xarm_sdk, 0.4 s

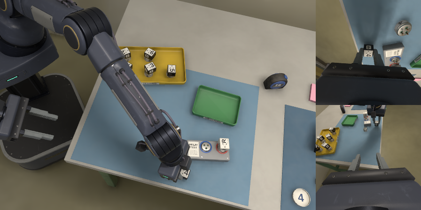R 455 136 157, 41 73 -55, 87 -49 0, 48. L 709 426 45, 26 22 -94, -64 77 0, 29. Camera 808 243 865, -36 24 -90, 46 89 6
right.set_servo_cartesian([455.4, 136.0, 157.0, -179.8, -56.9, 60.2])
right.set_gripper_position(367)
left.set_servo_cartesian([709.5, 426.3, 44.9, 179.7, 20.3, -140.5])
left.set_gripper_position(228)

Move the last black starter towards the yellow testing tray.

right.set_servo_cartesian([455.2, 135.9, 157.2, -179.8, -56.9, 60.2])
left.set_servo_cartesian([649.7, 405.1, 87.6, 179.9, 20.3, -132.6])
left.set_gripper_position(0)
